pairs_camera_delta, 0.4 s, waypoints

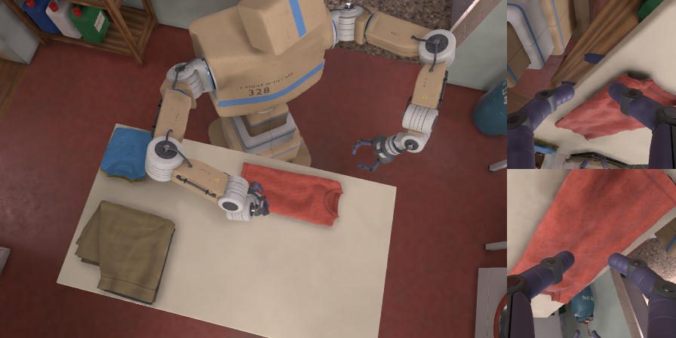R 33 93 1174, 29 -7 95, -38 -92 5, 32, tips 0 -25 146, 0 24 147. L 368 -38 1211, -46 23 86, 37 93 -5, 32, tips 0 25 146, 0 -24 146. Base. Camera 1263, 0 -27 -96

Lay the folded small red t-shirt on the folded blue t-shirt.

R: position x=+0 y=+0 z=+0 grip=-1 thumb thumb_x=+0 thumb_y=+0 thumb_z=+0 index index_x=+0 index_y=+0 index_z=+0 | L: position x=+0 y=+0 z=+0 rotation rx=+0.1 ry=+0.0 rz=+0.0 grip=+1 index index_x=+0 index_y=-1 index_z=+0 | base forward=-20 left=-34 turn_left=+7.4
